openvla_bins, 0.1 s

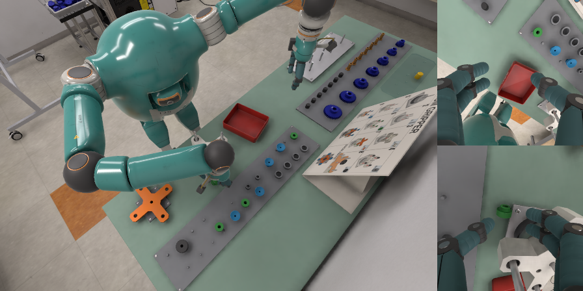R -20 108 735, -9 36 93, -86 -50 11, 41, tips 0 -29 145, 12 28 146, -12 28 146. L 245 -221 712, 6 49 87, -15 86 -48, 54, tips 0 36 145, 12 -36 147, -12 -35 147. Base. Camera 756, -5 -50 -87

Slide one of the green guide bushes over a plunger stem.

128 130 132 128 128 128 82 128 128 128 128 128 128 128 128 128 128 128 128 128 128 128 110 128 128 128 128 128 128 128 128 128 128 128 128
